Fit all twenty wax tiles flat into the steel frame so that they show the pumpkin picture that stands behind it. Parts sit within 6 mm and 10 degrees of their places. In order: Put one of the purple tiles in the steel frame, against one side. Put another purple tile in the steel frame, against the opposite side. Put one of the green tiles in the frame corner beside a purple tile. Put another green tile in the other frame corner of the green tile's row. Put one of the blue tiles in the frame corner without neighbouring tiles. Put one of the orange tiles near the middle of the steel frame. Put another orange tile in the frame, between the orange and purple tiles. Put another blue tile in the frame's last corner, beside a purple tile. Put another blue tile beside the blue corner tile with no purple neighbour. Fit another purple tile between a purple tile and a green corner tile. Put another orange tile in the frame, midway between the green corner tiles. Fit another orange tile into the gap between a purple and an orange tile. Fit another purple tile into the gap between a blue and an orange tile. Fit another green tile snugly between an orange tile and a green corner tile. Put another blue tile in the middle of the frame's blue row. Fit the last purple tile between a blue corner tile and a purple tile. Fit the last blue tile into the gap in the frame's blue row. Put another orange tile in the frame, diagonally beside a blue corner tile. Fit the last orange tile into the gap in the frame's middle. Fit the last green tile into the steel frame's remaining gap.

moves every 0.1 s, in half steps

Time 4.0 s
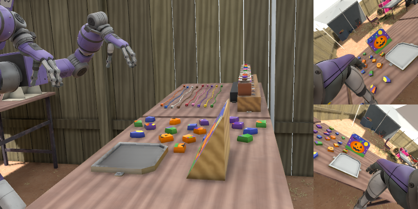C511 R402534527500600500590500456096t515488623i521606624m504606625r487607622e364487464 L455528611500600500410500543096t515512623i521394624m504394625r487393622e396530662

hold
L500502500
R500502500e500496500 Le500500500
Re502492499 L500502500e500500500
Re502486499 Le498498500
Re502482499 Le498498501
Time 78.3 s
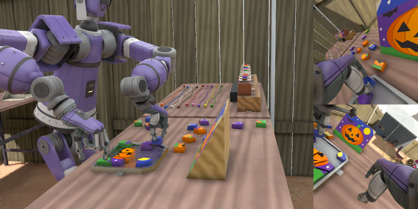C511 R448580472501600500598499481034t514513624i515580626m507544574r490540566e361496490 L494589541495600505433500426014t516475624i516435625m507456563r490458556e503524588

L505510495508500508500
L505516497505500505500
L502522499
L500524498
L500522498500500500500e492524500
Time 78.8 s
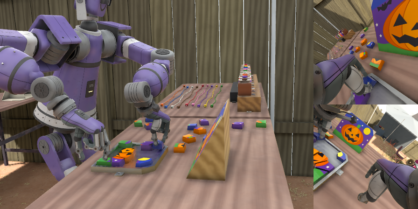C511 R448580472501600500598499481034t514513624i515580626m507544574r490540566e361496490 L495594540491599508433500426014t516475624i516435625m507456563r490458556e501527586

L500518500t500493499i500507499m500499500r500499500e493524502
L500510502t500498500i500503500e497516503
L501504502t500501500i500499500m500501500r500501500
L501504502m500501500r500501500
Lt500501500i500497500
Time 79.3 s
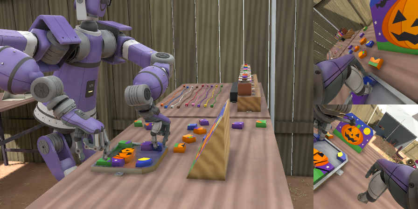C511 R448580472501600500598499481034t514513624i515580626m507544574r490540566e361496490 L495596540491599508433500426017t515477624i516434625m507456563r490458556e500530587

Lt500502500i500497500
Lt500502500
hold
R501500502t500503500i500497500 L500496500i500497500m500500503r500501503
R510502517t501503500 L500480500i500497500m500501506r500501505
R522502536t501507499i501492499m500500498r500500498 L503464503i500497500m500500508r500502506e516470502
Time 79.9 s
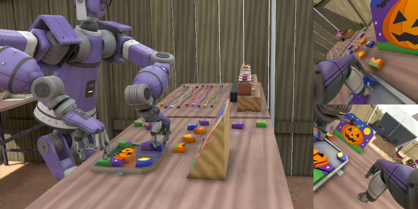C511 R449580473501600500598499481031t515515624i515578626m507544574r490540566e361496490 L495594541491599508433500426021t515479624i515429625m507457566r490459559e501529587

R538504563t501500500i500498500m499500500r501500500 L521454522500506500500r500501506e536456520
R552506581500502502500t500504500i500495499m500500499r500500499 L542452546500514500500m499499505r500500505e557452543
R564506597t500500501i500502500m500500501r500500501 L565464570498522500500e571442568
R571508603 L575480585499526498500e572424580
R577506602t500499500 L577488594499528498500m500500501r500500501e566428591
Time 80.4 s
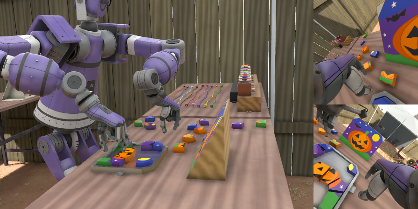C511 R460581491500600499598500480026t515518625i515574625m506544574r490540566e369507485 L505585551493599507425499434022t515479624i516427625m506456573r490460565e515515600

R580508601502502499500 L574492599498530500500e558450606
R584506600e606590482 L569494602498530500500m500500501e550464618
R587506596500502500500e620588491 L566494604499530498500e539468623
R590508593 L564494607499530498500e527470629
R594508592 L561494610496530499500e516478647
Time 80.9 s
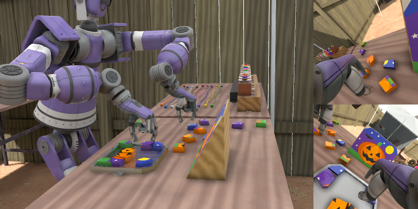C511 R484583520500600500598500479027t515517624i515576625m506544574r490540566e397530482 L525583581497600506409500459022t515479624i516427625m506456574r490460566e527504631

R595508588 L554496611496530499500
R598506587500502500500 L550494612496528499500
R601506581e628542555 L547492613498528500500e463500668
R603508580e620528562 L543494616498530500500e441514675
R604508576e613518566 L538496619496530499500e414524676
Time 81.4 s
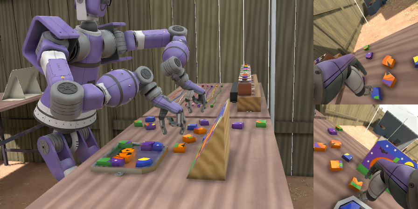C511 R507585540499600500598501478027t515517624i515576625m506544574r490540566e431544495 L536581607499600504402499482022t515479624i516427625m506456574r490460566e520503673

R605508572 L533496620496528499500e392530666
R604508564500502498500 L528494617496526499500e381522641
R601512559 L525496612498526500500e378516613
R583520546 L518498591498522500500e395516581
R567522536 L514496576498516500500e415512557
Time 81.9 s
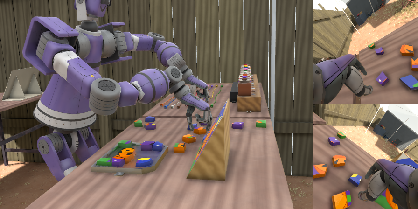C511 R535588558499600500597501477027t515517624i515576625m506544574r490540566e454545514 L544580638500600501400500509022t515479624i516427625m506456574r490460566e491509706

R542528521 L507498553498512500500e439506536
R522528510 L505500536500508500500e457506522
R508520502 L503498519500504500500e479506511
hold
hold
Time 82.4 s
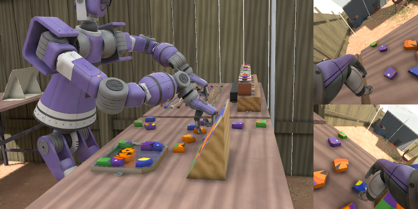C511 R541593562500600500597500477027t515517624i515576625m506544574r490540566e458546520 L545580647500600500401500516022t515479624i516427625m506456574r490460566e481510712

hold
R500508500
R500514500
R500518502
R498518500
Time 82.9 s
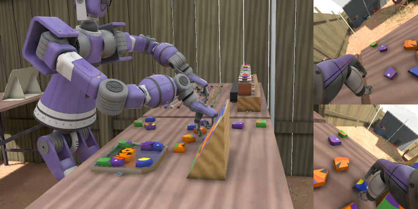C511 R541596562500600500597500477027t515517624i515576625m506544574r490540566e457547520 L545580647500600500401500515022t515479624i516427625m506456574r490460566e482510712

R498516500
R500510500t500504500i500497500
R502504500t500509500i500492500
R500502500t500512500i500488500
R500502500t500512500i500488500
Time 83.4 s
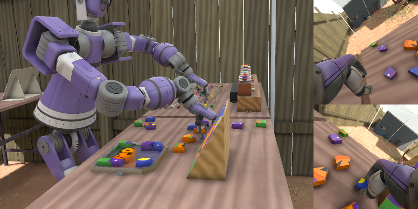C511 R541598562500600500597500477016t515525625i515569626m506544574r490540566e457548520 L545580647500600500401500515022t515479624i516427625m506456574r490460566e482510712

Rt500500499i500499499
Rt501504498i501495498m500500499r500500499
Rt501509497i502490497m500500497r500500497
Rt501511497
Rt501511498i501489498m500500497r500500497
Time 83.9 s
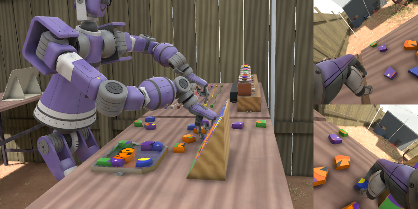C511 R541598562500600500597500477016t515525624i516569625m506544572r490540563e457548521 L545580647500600500401500515022t515479624i516427625m506456574r490460566e482510712

R500496500m500500497r500500497 L498500500500502500500
R500480500m500500497 L488502497500508500500
R498458500500498500500i501489497m500500497r500500497 L472502495500518500500
R484436504500490500500 L456504493500528500500
R464428511500478500500m500500497r500501497 L447504491500538500500
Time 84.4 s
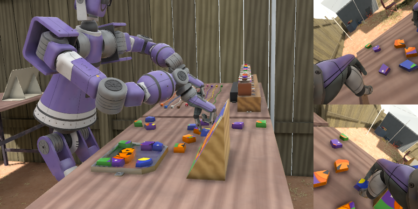C511 R539589562500600500598500482016t515525624i515568625m506544567r490540559e457546518 L539581645500600500405500530022t515479624i516427625m506456574r490460566e478510713

R437440519498458500500e475476446 L437506486500548500500
R417466524500440502500m500500497r500501498e458480438 L432506483500554500500t500503500i500497500
R410488522500432502500e450486438 L436506484500556500500
R411496518500430502500m500501498r500501498 L440506483500558502500
R417502512500430502500 L448508485500560502500
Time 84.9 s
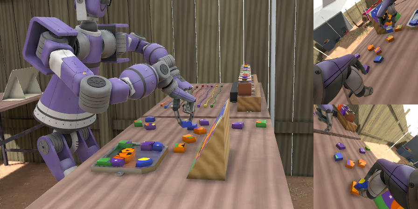C511 R518582567500600499594500534016t515525624i515568625m506544563r490542556e447542504 L523582641500600500430500571027t515482624i516424625m506456574r490460566e468507717

R422500507502430500500 L456508485500560500500e502480500
R425502502502428500500 L463508484500560500500e514488495
R431502497501430502500 L468508481500560500500e522490495
R437502490501430502500 L475508483500560502500e529498493
R440502483501430502500 L483508485500560502500
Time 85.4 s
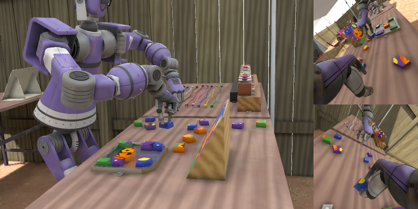C511 R500582566500600500556500583016t515525624i515568625m506545563r490542556e437536493 L514584637500600500476500597027t515482624i516424625m506456574r490460566e472504716

R446500476500430500500 L491506485500560500500
R452500471500430500500 L496506484500560500500
R457502466500430502500 L502506484500560500500
R460500461500430502500 L510506484500560500500
R466500454501430502500 L519508484500560500500
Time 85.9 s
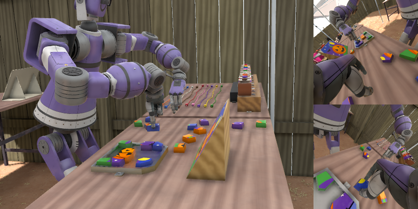C511 R488582558501600500498500600016t515525624i515568625m506545563r490542556e434532490 L515586633500600500529500596027t515482624i516424625m506456574r490460566e485507710

R472500449501430502500 L524508486500558500500
R477502443500430502500 L530508487500558500500
R480502439500430500500t500511497r500501500 L536506487500558500500
R486502433500430500500e521482505 L545508487500560500500
R490500425498428501500e526478504 L553508487500560500500
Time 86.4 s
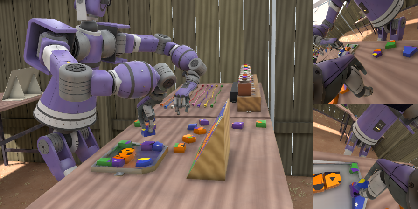C511 R483582542501600501440500580016t515525624i515568625m506545563r490543556e437530491 L524587629500600499574501568027t515482624i516424625m506456574r490460566e502510698

R496500418498430501500e525480506 L559508486500558498500e567506424
R499502413498430501500e523480506 L563508487502558499500
R506502413498434500500e526462504 L563506487500552498500
R507508415500436502500e529448501 L561510489500548500500
R510514422498446501500e526448503 L556512492500540500500
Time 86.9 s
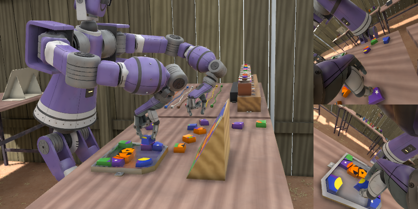C511 R484583523500600501407500538016t515525624i515568625m506545563r490543556e443521491 L538589626499600499595501530027t515482624i516424625m506456574r490460566e517513678

R510522437498458501500e519470505 L545516493502532499500
R508526459498474500500e513490507 L532518496500522498500
R503530478500486500500 L519520497500514498500
R502518492 L508512500
R499508498498498500500 L502506500
